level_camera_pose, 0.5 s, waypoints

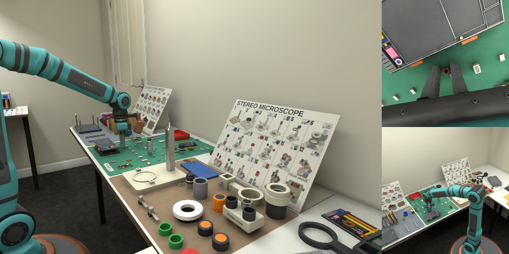R -342 384 1154, 0 100 0, -37 0 93, 20. Base. Camera 1182, 0 24 97, 100 0 0
R414596539500600500463500593020 B500500500

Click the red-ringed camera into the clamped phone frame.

R414597539500600500462500592000
